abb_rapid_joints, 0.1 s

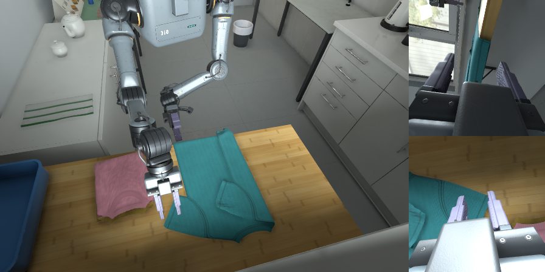R joints 45 11 3 70 -14 -81 20, 748 -374 975, 56 -15 -82, -25 -97 0, 37. L joints 27 -10 -104 73 84 -28 -75, 423 -193 885, 97 -25 0, 0 0 -100, 75. Torso joints 388. Base. Camera 991 -425 1600, -53 34 -77, 51 86 3
T_ROB_R: MoveAbsJ [44.9,11.3,3.2,70.5,-13.6,-80.9,20.1], vmax, fine, tool0;
T_ROB_R: g_MoveTo 36.9;
T_ROB_L: MoveAbsJ [27.3,-10.1,-103.8,73.5,83.6,-28.5,-74.9], vmax, fine, tool0;
T_ROB_L: g_MoveTo 75.0;
Set_torso [387.9];
Set_base [0.0,0.0,0.0];

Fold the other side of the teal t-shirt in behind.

T_ROB_R: MoveAbsJ [44.4,11.4,2.9,70.1,-13.4,-80.1,20.2], vmax, fine, tool0;
Set_base [0.0,-0.1,0.0];
